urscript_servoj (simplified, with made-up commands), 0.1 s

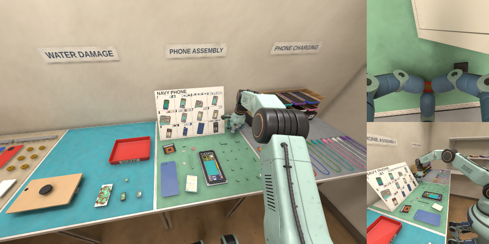R joints 20 44 56 4 70 17, 587 -222 14, 0 0 -100, 78 -63 0, 11, tips 0 -13 132, 12 7 132, -12 6 132. Torso joints 169. Base. Camera 64 196 576, 76 -12 -64, -16 -99 0
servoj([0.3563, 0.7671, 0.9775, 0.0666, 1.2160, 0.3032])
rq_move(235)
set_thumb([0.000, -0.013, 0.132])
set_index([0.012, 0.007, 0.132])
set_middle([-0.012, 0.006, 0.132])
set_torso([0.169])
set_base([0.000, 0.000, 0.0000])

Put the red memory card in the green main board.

servoj([0.3449, 0.6879, 1.0518, 0.0640, 1.2194, 0.3068])
rq_move(255)
set_thumb([0.000, -0.012, 0.131])
set_index([0.009, 0.005, 0.130])
set_middle([-0.009, 0.005, 0.130])
set_base([0.000, 0.000, 0.0001])
